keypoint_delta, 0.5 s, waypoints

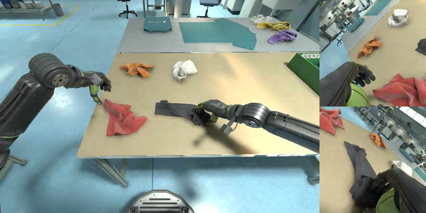R 204 513 363, -14 97 18, -58 -23 78, 38, tips 15 21 124, 21 74 125, 4 73 125, -12 73 122, -28 76 109. L -227 386 385, 0 100 4, -22 4 -97, 54, tips 15 -12 124, 21 -81 125, 4 -81 125, -13 -82 122, -28 -84 109. Base. Head 0 50. Camera 1334, 0 77 64, 100 0 0

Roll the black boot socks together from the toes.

R499504503478491528521509469t503536488i499479495m501488497r500492500l501491500 L500500501499501495501501504t501500500i500500500m500500500r500500500l500500500 B500500500
